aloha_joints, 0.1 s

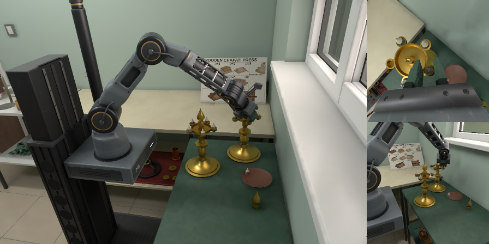R joints -16 35 95 55 27 99, 607 231 238, 40 50 -77, 79 -62 0, 26. Torso joints 486. Base. Camera 579 -804 757, -22 85 -47, 97 22 -6
[-0.281, 0.606, 1.652, 0.963, 0.474, 1.732, 0.27, 0.486, 0.000, 0.000, 0.000]

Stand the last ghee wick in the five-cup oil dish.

[-0.281, 0.596, 1.649, 0.943, 0.481, 1.755, 0.27, 0.486, 0.000, 0.000, 0.000]
